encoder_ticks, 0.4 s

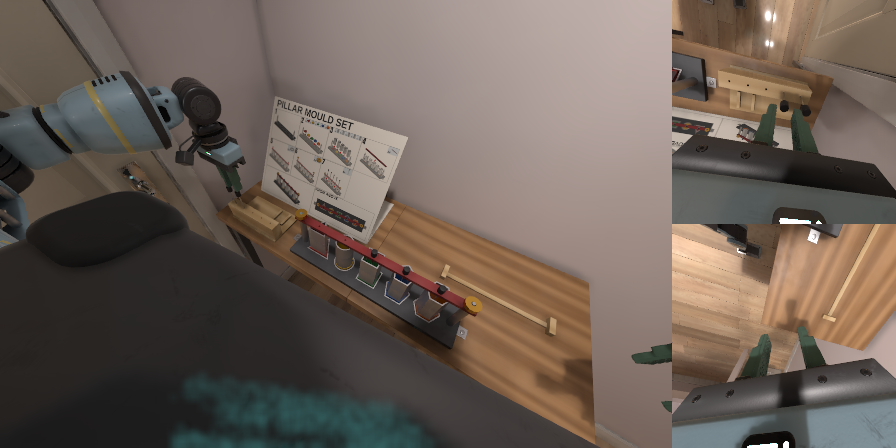R joints 116 72 -93 132 -83 93 -55, 339 -310 211, 0 0 -100, 91 41 0, 38. L joints 108 81 -96 103 90 -87 16, 406 494 150, -1 0 -100, 10 100 0, 22. Torso joints 485. Base. Head 28 51. Camera 123 36 552, 56 30 -77, 47 -88 0
3369,2871,988,3549,1108,3106,1426,38,3281,2973,951,3215,3070,1059,2226,22,485,0,0,2048,2367,2626

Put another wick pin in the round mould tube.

3369,2870,988,3548,1108,3106,1426,38,3262,2971,944,3212,3060,1083,2228,21,485,0,0,2048,2365,2626
